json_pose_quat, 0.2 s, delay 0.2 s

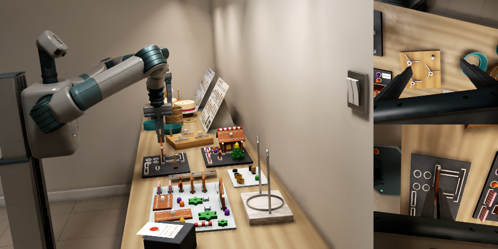R 494 90 115, 0 0 -100, 100 -6 0, 7. L 553 451 226, 0 0 -100, -28 96 0, 128. Base. Camera 411 -1873 643, 10 97 -23, 99 -13 -8
{"right": {"position": [0.494, 0.090, 0.115], "rotation": [0.003, 0.726, 0.687, 0.001], "gripper": 0.007}, "left": {"position": [0.553, 0.451, 0.226], "rotation": [0.001, 0.140, -0.990, 0.001], "gripper": 0.128}, "base": [0.000, 0.000, 0.000]}

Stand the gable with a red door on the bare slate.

{"right": {"position": [0.493, 0.090, 0.097], "rotation": [0.004, 0.726, 0.687, -0.004]}, "base": [0.000, 0.000, 0.001]}
